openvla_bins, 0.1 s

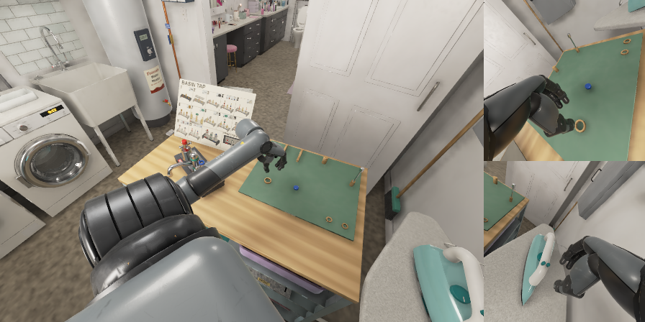R 525 303 316, 0 71 71, 69 -51 51, 34, tips 17 21 123, 26 72 125, 6 72 125, -15 72 121. L 125 27 765, 0 71 71, -92 28 -28, 33, tips 17 -22 123, 26 -72 125, 6 -71 125, -13 -40 67. Base. Head 54 45. Camera 1546, 0 -71 -71

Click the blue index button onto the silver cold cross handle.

128 128 128 128 128 128 92 128 128 128 128 128 128 128 128 128 128 128 128 147 135 127 128 128 128 88 128 128 128 128 128 128 128 128 128 128 128 128 128 128 128 128 128
